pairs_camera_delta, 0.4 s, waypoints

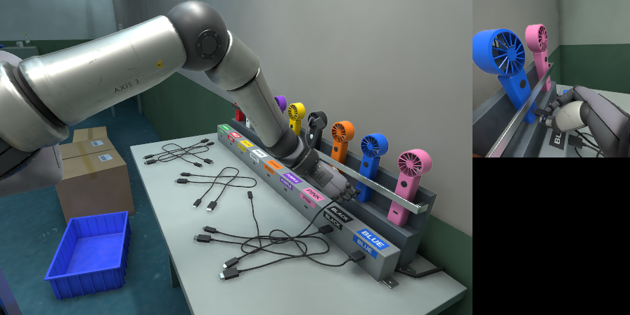R 256 77 651, 67 41 62, 38 53 -76, 1, tips 14 31 105, 13 51 107, 6 38 53, -8 36 47. Base. Camera 1269, 1 -90 -43

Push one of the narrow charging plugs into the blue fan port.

position x=+4 y=-1 z=+2 rotation rx=-2.5 ry=+0.1 rz=-1.2 grip=-1 thumb thumb_x=+2 thumb_y=+17 thumb_z=-7 index index_x=+3 index_y=-19 index_z=-7 middle middle_x=+0 middle_y=+0 middle_z=+0 ring ring_x=+0 ring_y=+0 ring_z=+0 | base forward=+0 left=+0 turn_left=+0.0
